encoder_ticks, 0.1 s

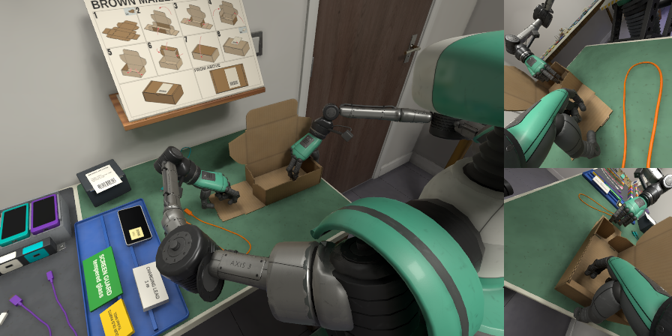R joints 78 42 -79 89 98 -65 -47, 506 -96 872, 0 -10 -99, 5 99 -10, 66, tips 14 6 124, 24 86 126, 6 89 125, -10 40 66, -21 39 59. L joints 68 39 -60 60 109 -95 -96, 522 218 864, -5 -10 -99, 38 92 -11, 25, tips 17 -19 107, 17 -75 108, 6 -44 75, -10 -40 66, -22 -39 60. Torso joints 251. Base. Camera -32 432 1502, 66 -39 -64, -52 -86 -2
2934,2526,1143,3061,3163,1313,1516,66,14,6,124,24,86,126,6,89,125,-10,40,66,-21,39,59,2824,2495,1370,2729,3283,972,952,25,17,-19,107,17,-75,108,6,-44,75,-10,-40,66,-22,-39,60,251,0,0,2048

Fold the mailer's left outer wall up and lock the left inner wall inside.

2933,2519,1134,3055,3151,1312,1521,71,15,7,125,24,95,125,6,90,126,-10,40,66,-21,39,59,2826,2492,1369,2722,3282,970,950,26,16,-18,107,16,-75,108,6,-44,75,-10,-41,66,-21,-40,59,250,0,0,2048
